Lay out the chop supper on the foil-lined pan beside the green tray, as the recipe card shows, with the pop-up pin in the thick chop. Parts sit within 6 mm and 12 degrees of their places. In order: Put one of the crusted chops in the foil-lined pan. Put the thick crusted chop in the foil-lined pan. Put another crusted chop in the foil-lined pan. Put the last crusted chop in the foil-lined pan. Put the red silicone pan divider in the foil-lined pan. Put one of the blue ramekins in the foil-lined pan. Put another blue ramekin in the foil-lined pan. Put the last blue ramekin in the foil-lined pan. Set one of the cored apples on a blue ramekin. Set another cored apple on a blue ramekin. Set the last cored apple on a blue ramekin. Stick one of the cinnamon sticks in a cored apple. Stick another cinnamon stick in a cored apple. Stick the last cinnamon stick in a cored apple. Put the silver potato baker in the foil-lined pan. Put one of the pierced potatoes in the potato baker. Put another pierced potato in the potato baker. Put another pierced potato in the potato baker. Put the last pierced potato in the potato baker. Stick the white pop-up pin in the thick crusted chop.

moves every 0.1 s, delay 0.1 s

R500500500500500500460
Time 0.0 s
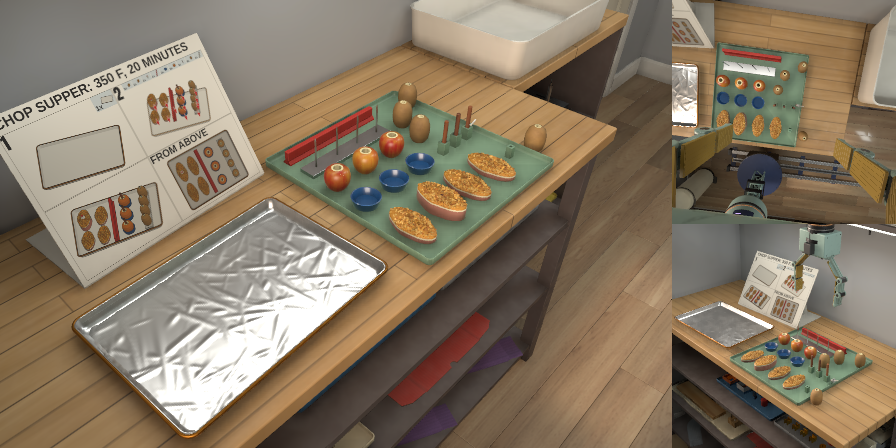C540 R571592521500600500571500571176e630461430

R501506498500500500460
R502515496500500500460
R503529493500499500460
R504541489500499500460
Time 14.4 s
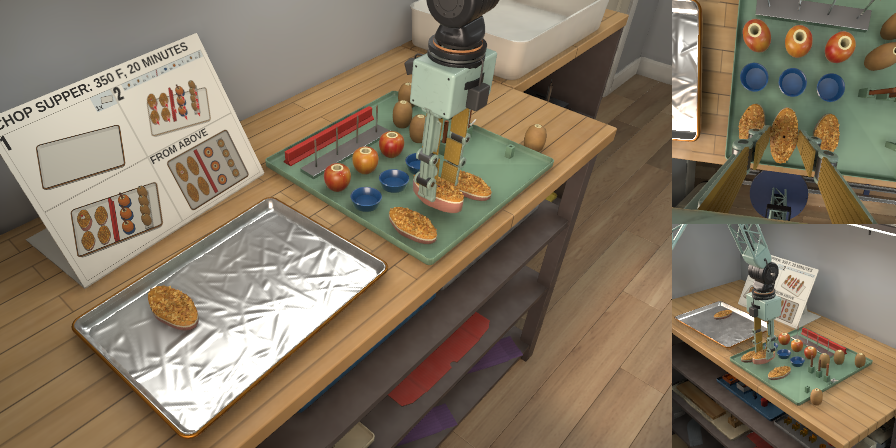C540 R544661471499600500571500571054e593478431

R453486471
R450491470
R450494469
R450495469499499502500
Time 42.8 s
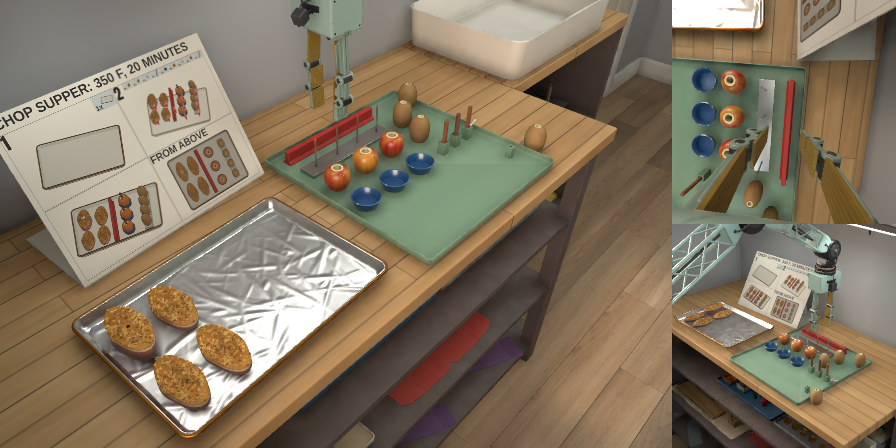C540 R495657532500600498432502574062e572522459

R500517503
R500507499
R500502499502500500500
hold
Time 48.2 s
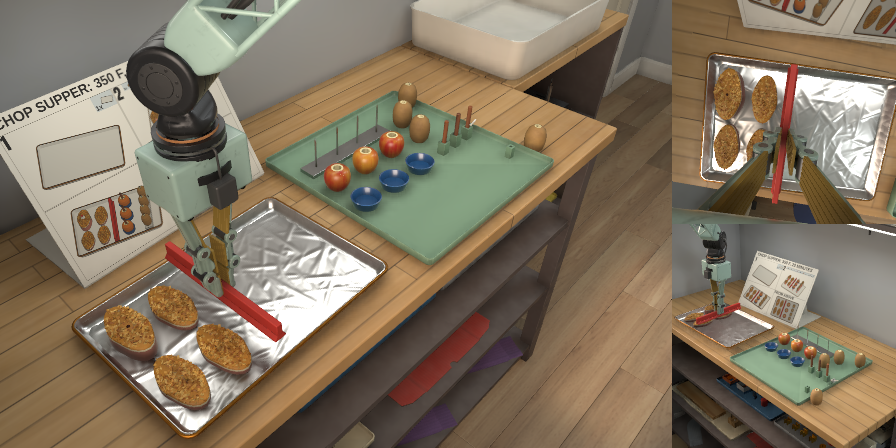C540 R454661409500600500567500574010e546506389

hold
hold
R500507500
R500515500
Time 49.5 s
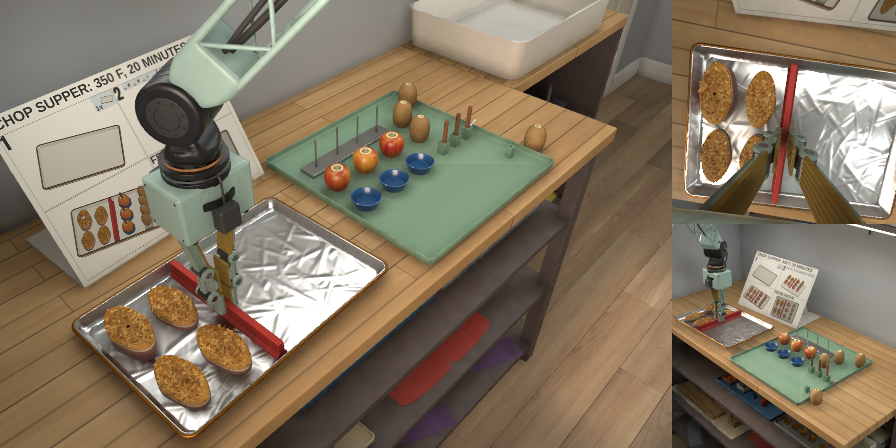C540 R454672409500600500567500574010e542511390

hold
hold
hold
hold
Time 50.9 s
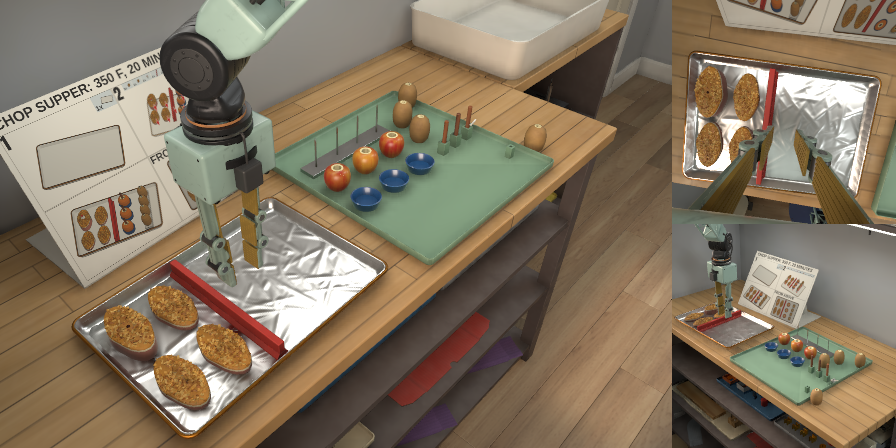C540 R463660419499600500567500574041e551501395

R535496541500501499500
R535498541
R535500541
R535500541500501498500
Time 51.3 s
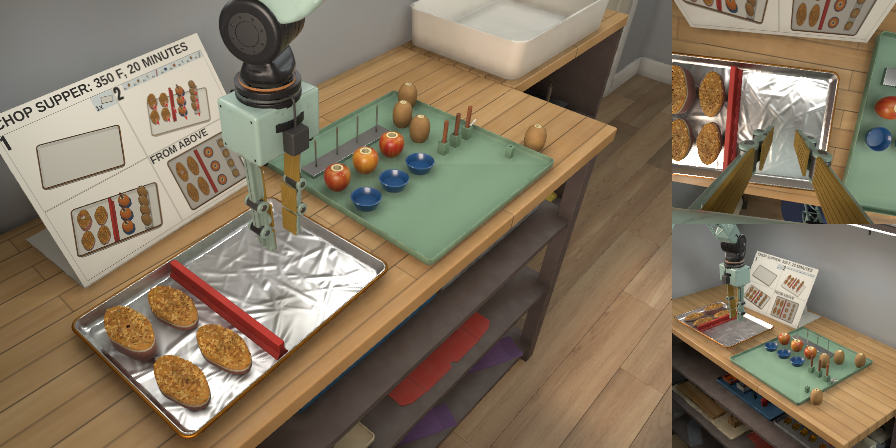C540 R477658436499600500568501573041e560494405

R536500541
R536502541501501499500
R535503541501501499500
R535503541
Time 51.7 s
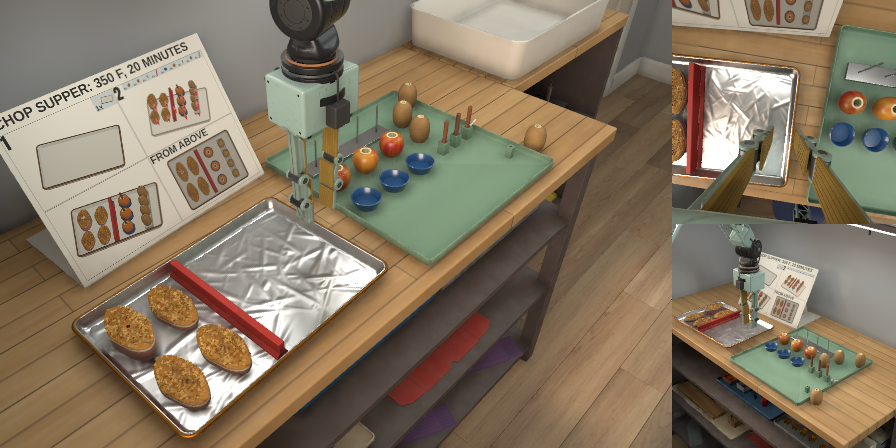C540 R492658453499600499569501572041e568491415

R534504540501501498500
R533504537
R527506532501501499500
R522509526
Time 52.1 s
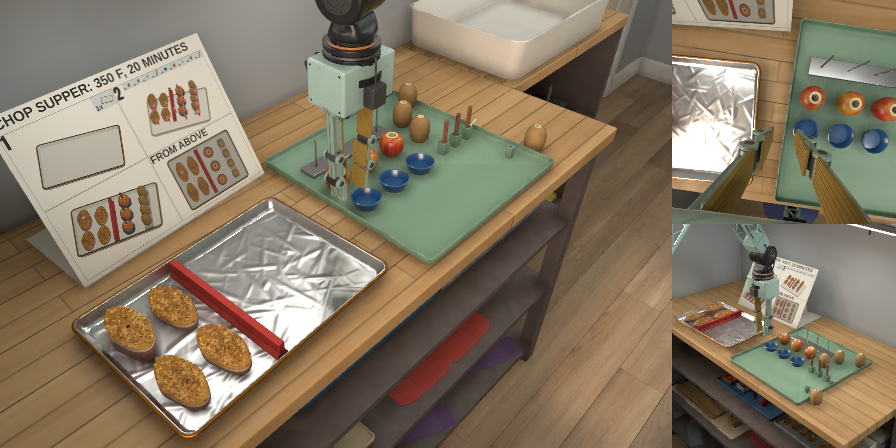C540 R506660469499600499570501572041e575490426

R515511517
R507511507
R501508502
R499504500
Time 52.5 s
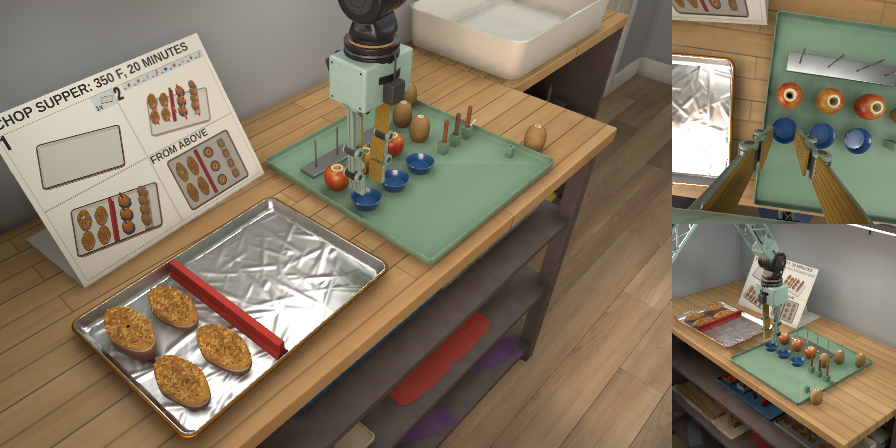C540 R513664476500600499570501571041e577491431

hold
hold
R500500500501500500530
hold
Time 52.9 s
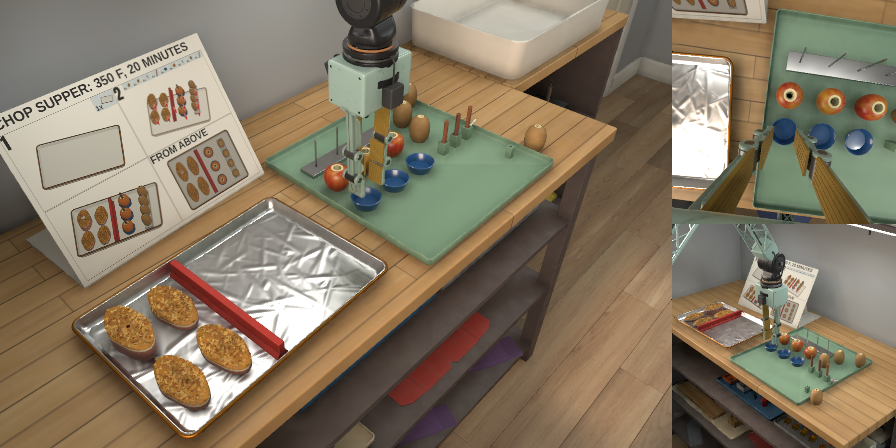C540 R513665477500600500570500571041e576492431

hold
hold
hold
hold
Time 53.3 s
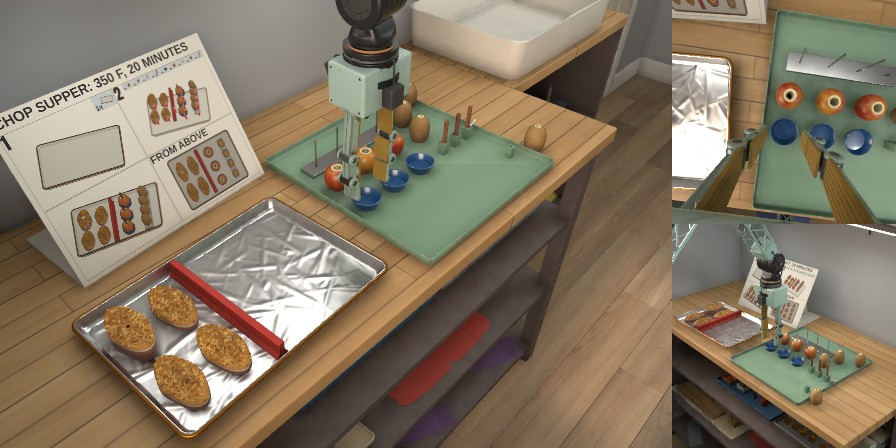C540 R513665477500600500570500571072e576492431

R500505500
R499512499
R499516499
R499515500
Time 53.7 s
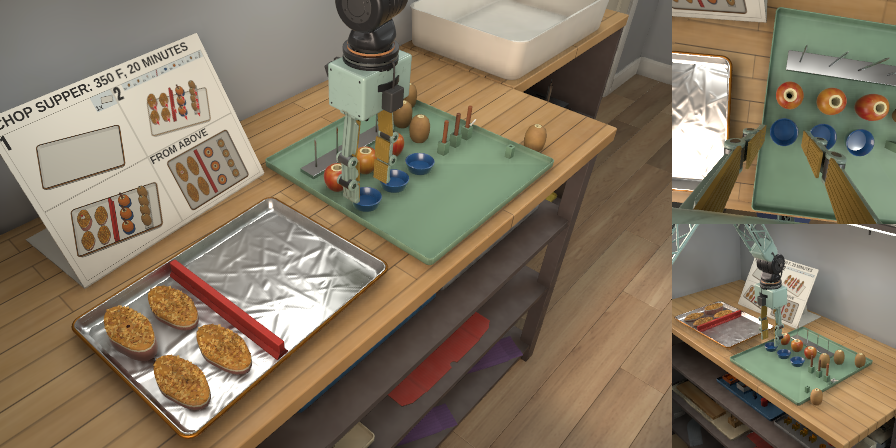C540 R513667476500600500570500571071e575493432

R500509500
hold
hold
hold
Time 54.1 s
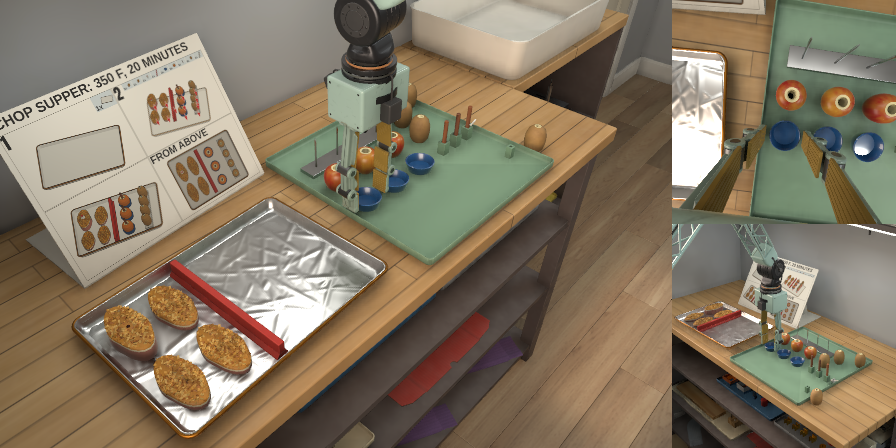C540 R512671476500600500570500571072e573495433

hold
R500500500500500500481
hold
hold
hold
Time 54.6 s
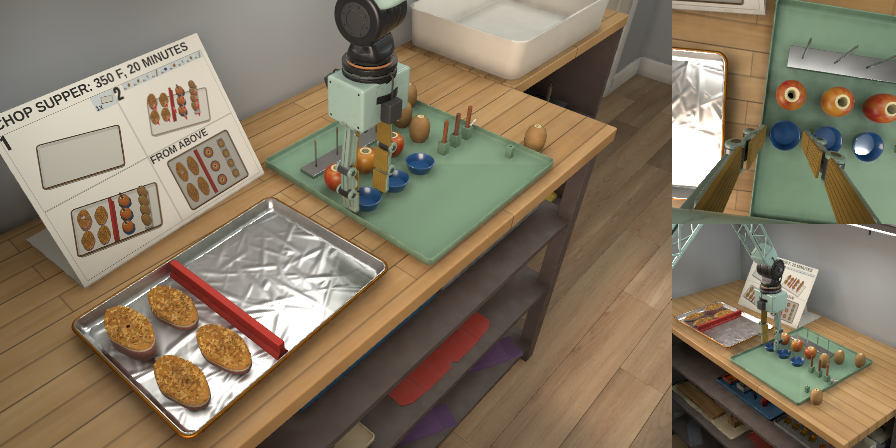C540 R512671476500600501570500571065e574495433

hold
hold
R499496500
R497487498
R488480492
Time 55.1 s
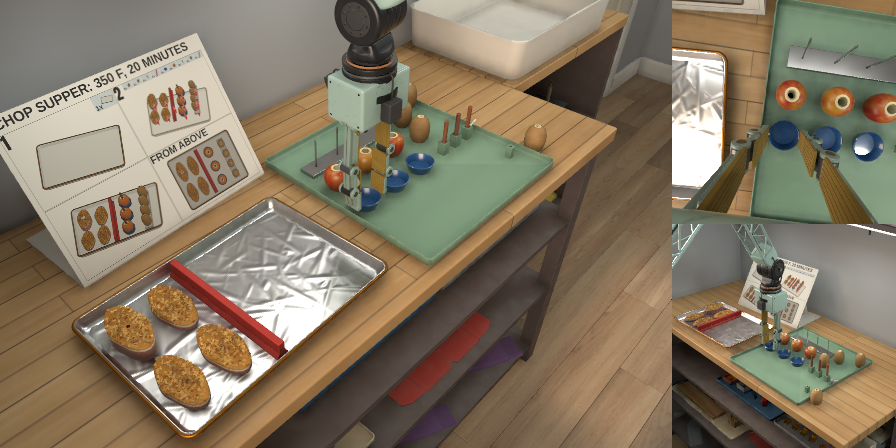C540 R512671476500600501570500571058e574495433

R474479483
R461484476500499499500
R455488471
R453491470
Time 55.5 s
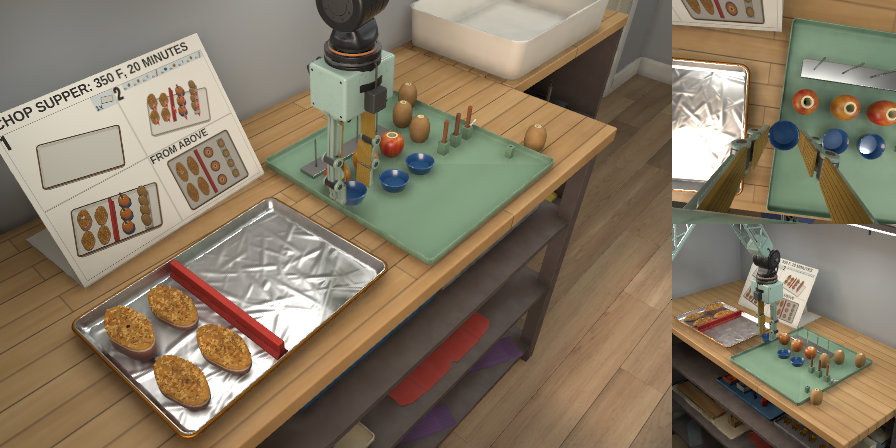C540 R503663470500600501570499571058e572493426

R452492469500499501500
R452494469499498502500
R452495469
R452496469
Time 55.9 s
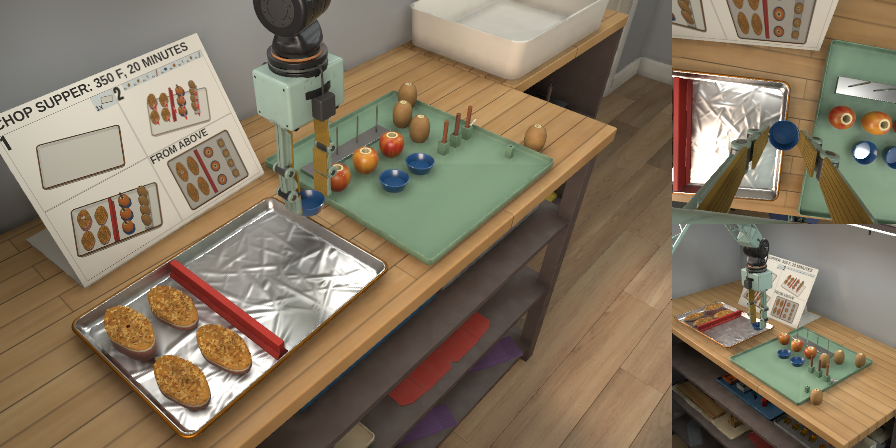C540 R483659458502600501569498573058e562498417

R452496469500499502500
R453498470
R455499471500499502500
R460502474
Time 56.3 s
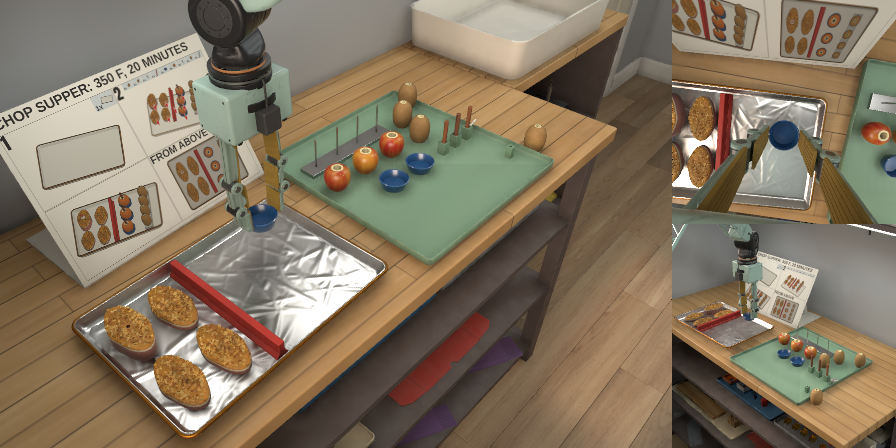C540 R464658445502600501568498573058e552505409

R467505479499499502500
R478509486
R490511494
R498510499
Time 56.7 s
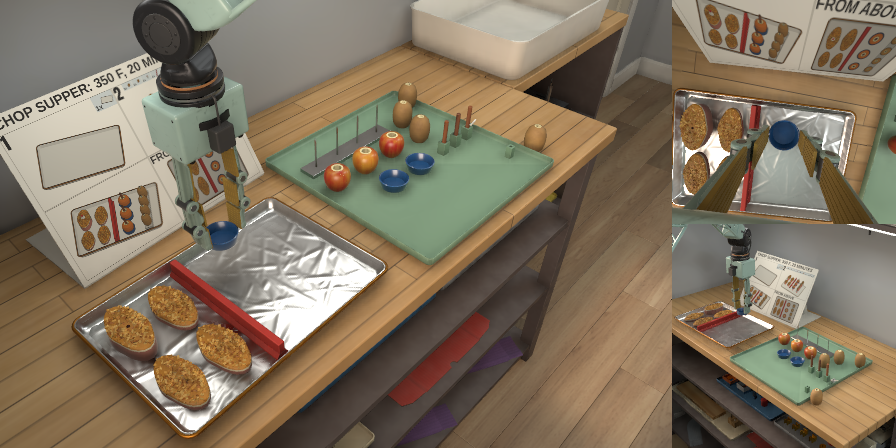C540 R450659437502600501567498574058e544513404

hold
hold
hold
hold
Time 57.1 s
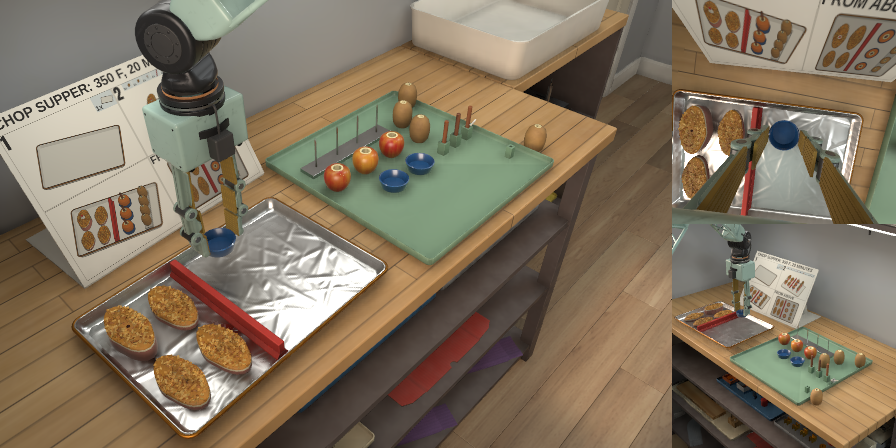C540 R449662436500600500567500574058e544514405

R501507500
R501514500
R500520500
R500519500
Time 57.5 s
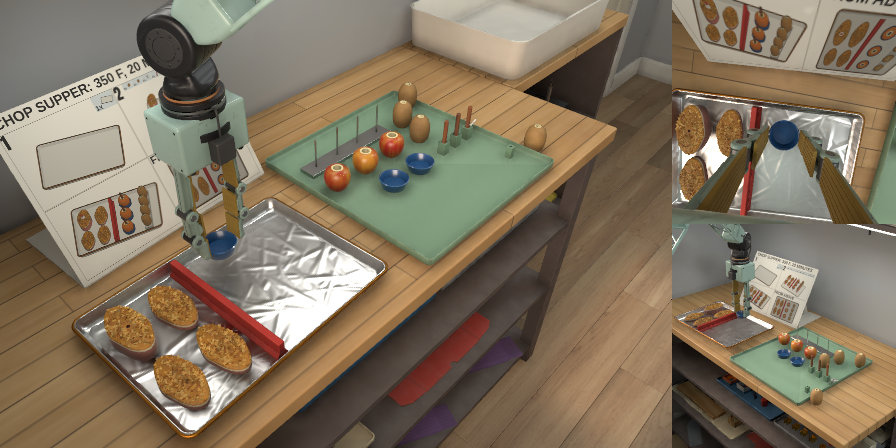C540 R449664436500600500567500574058e543515405

R500516500
R500511500
R500505500
hold
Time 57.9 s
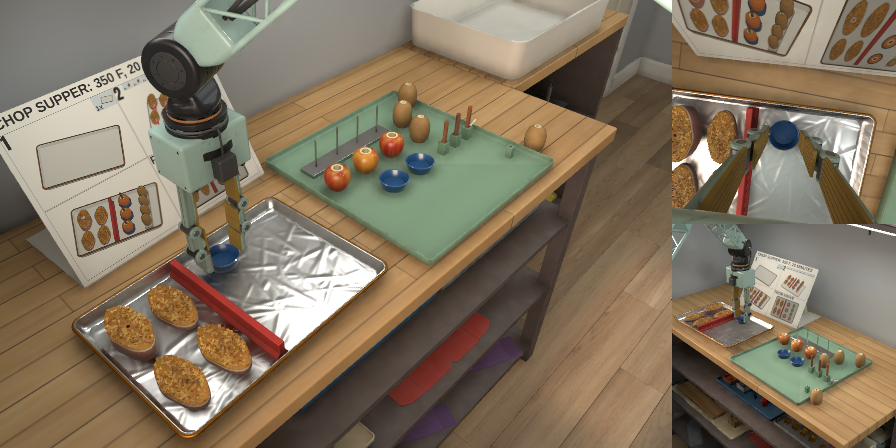C540 R449671436500600500567500574058e541519406

hold
R500500500500500500510
hold
hold
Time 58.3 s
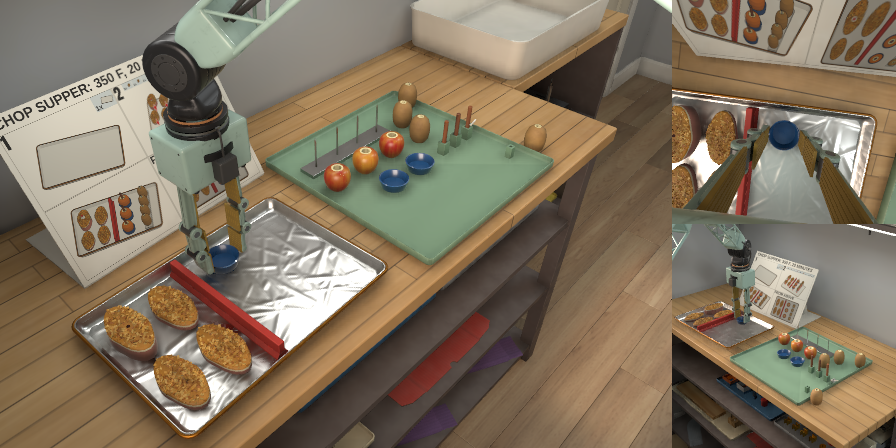C540 R450671436500600500567500574058e541519406

hold
hold
hold
R501496501
R504489502
